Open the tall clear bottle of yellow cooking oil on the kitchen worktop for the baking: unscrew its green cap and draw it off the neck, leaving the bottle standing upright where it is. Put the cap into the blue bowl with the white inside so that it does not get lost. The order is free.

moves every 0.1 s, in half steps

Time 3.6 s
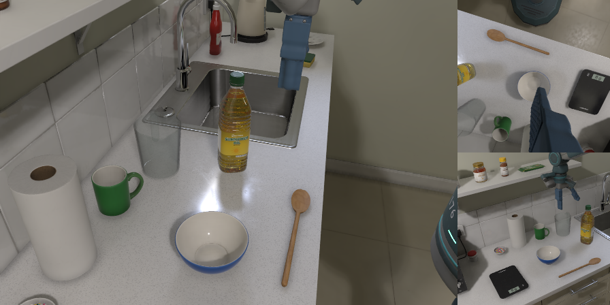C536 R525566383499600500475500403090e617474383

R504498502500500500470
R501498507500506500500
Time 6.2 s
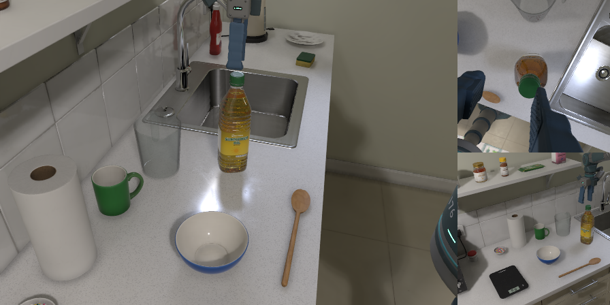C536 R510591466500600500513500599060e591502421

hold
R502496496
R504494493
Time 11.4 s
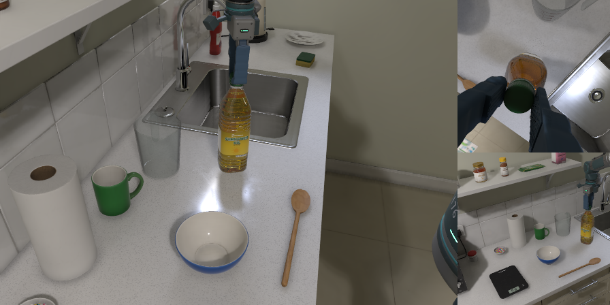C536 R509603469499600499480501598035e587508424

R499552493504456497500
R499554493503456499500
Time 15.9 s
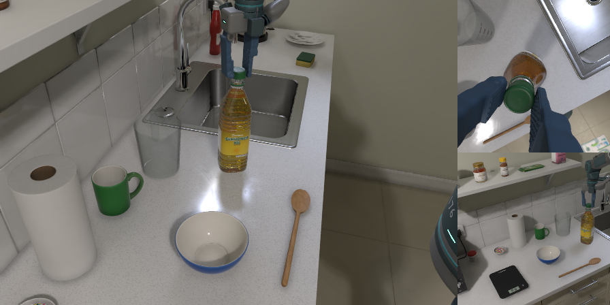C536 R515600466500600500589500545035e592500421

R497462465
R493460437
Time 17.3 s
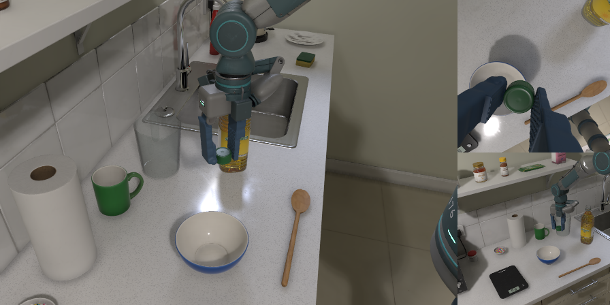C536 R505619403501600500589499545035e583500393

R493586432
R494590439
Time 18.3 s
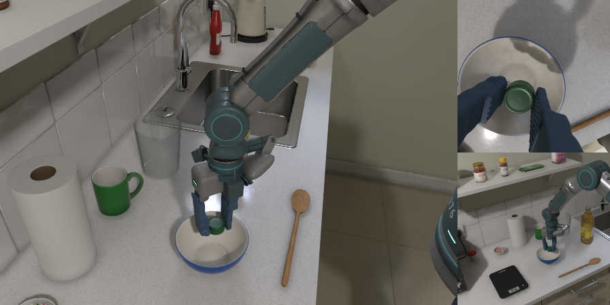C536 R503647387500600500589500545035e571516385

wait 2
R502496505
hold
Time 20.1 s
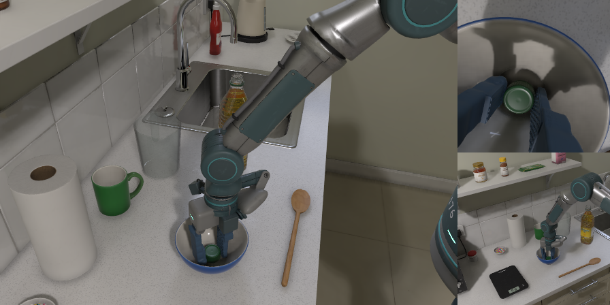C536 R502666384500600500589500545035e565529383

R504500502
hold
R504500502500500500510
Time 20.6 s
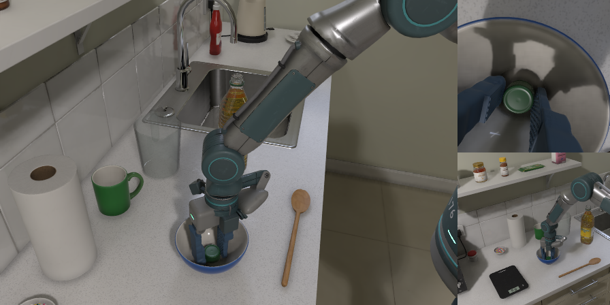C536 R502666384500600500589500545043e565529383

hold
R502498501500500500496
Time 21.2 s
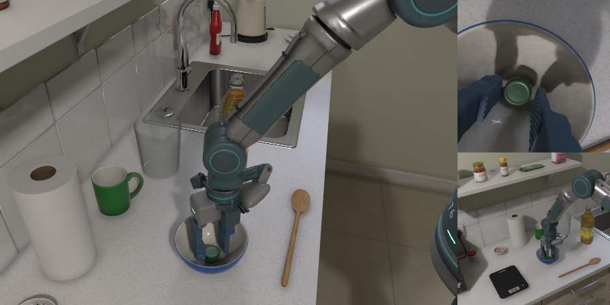C536 R502662384500600500589500545041e566525383

R502416501
R504404502
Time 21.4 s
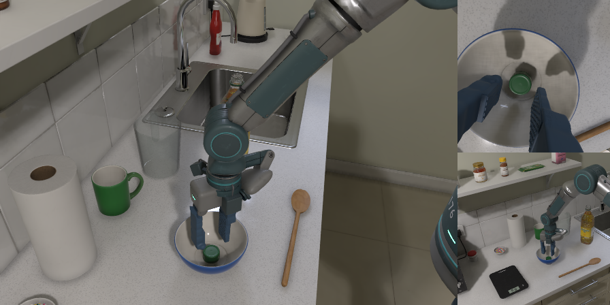C536 R502651384499600500589500545041e569520383

R502398501
R504400502
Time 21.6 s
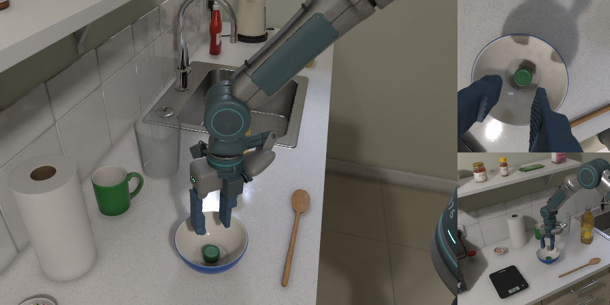C536 R502641384499600500589501545041e573513383

R504412502
R502426501
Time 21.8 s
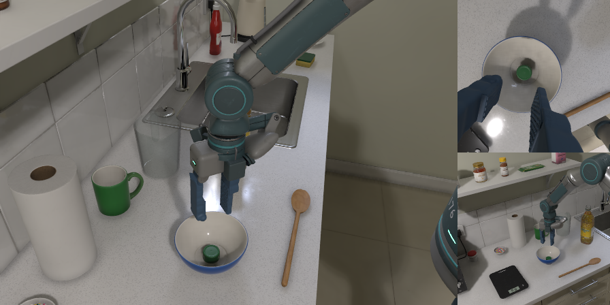C536 R503632384499600500589500545041e577507383

R502448501
R502466501
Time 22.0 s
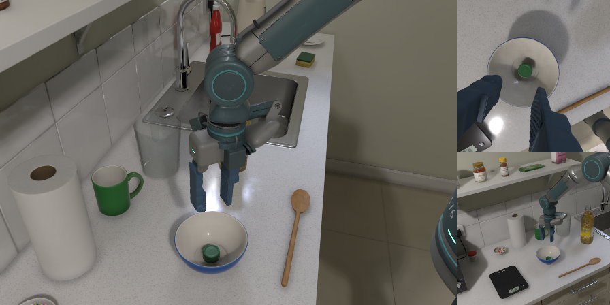C536 R502627384500600500589500545041e579505383

R502484501
hold
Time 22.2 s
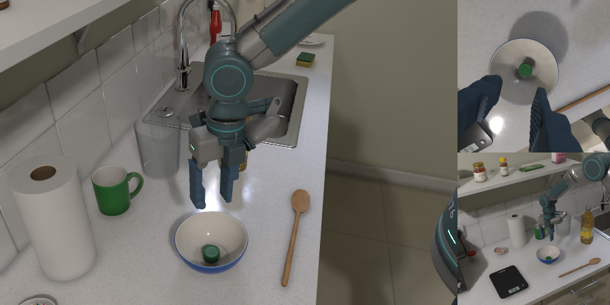C536 R502626384500600500589500545041e579504383

hold
hold
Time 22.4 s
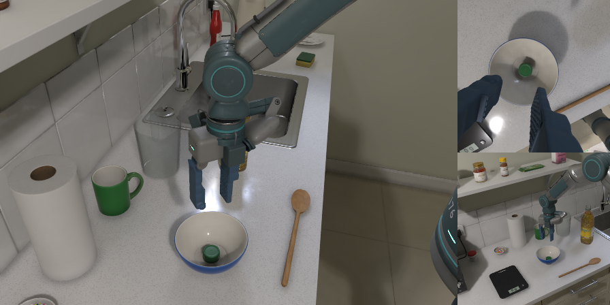C536 R502626384500600500589500545041e579504383

hold
hold
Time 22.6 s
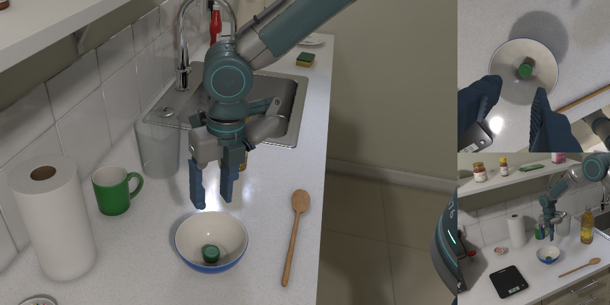C536 R502626384500600500589500545041e579504383

hold
hold
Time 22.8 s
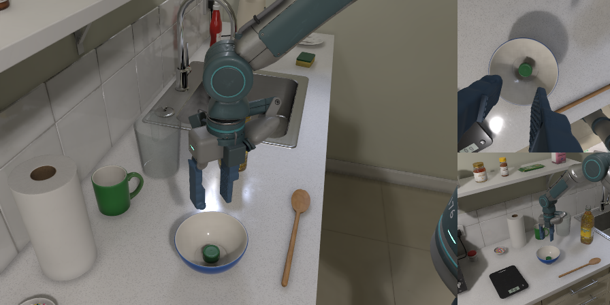C536 R502626384500600500589500545041e579504383

hold
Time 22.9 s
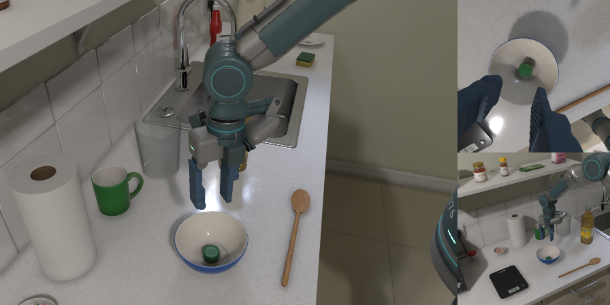C536 R502626384500600500589500545041e579504383

R504496502
done
